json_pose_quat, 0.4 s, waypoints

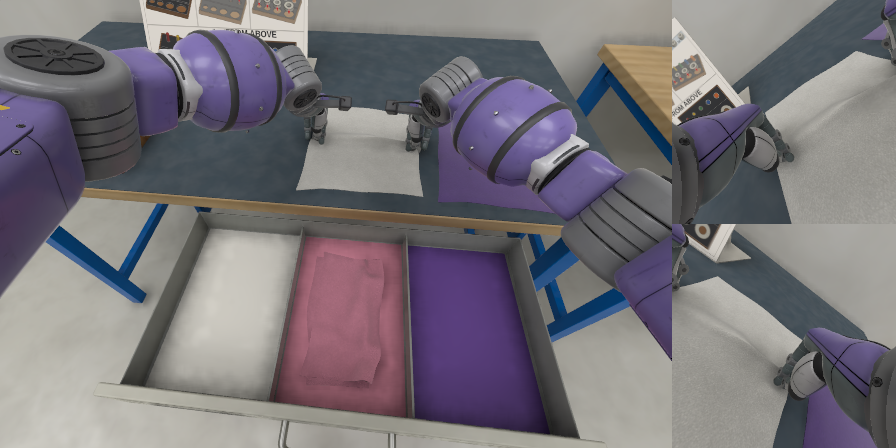R 709 -105 834, 1 0 -100, 100 -2 1, 0, tips 11 48 119, 21 43 123, 4 61 123, -13 50 121. L 715 100 833, 1 0 -100, -100 2 -1, 0, tips 10 -52 119, 20 -42 122, 5 -64 123, -13 -53 122. Base. Head 6 54. Camera 166 7 1278, 58 6 -81, 10 -99 0
{"right": {"position": [0.709, -0.105, 0.834], "rotation": [0.003, 0.715, 0.699, 0.006], "gripper": 0.000, "thumb": [0.011, 0.048, 0.119], "index": [0.021, 0.043, 0.123], "middle": [0.004, 0.061, 0.123], "ring": [-0.013, 0.050, 0.121]}, "left": {"position": [0.715, 0.100, 0.833], "rotation": [0.002, -0.699, 0.715, -0.002], "gripper": 0.000, "thumb": [0.010, -0.052, 0.119], "index": [0.020, -0.042, 0.122], "middle": [0.005, -0.064, 0.123], "ring": [-0.013, -0.053, 0.122]}, "base": [0.000, 0.000, 0.000], "head": [0.101, 0.949]}

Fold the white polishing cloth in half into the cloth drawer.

{"right": {"position": [0.708, -0.104, 0.834], "rotation": [0.009, 0.709, 0.705, 0.001], "thumb": [0.017, 0.060, 0.114], "index": [0.019, 0.033, 0.118], "middle": [0.004, 0.056, 0.122]}, "left": {"position": [0.713, 0.100, 0.834], "rotation": [0.011, -0.692, 0.722, 0.002], "thumb": [0.017, -0.066, 0.113], "index": [0.019, -0.032, 0.118], "middle": [0.005, -0.062, 0.122]}}
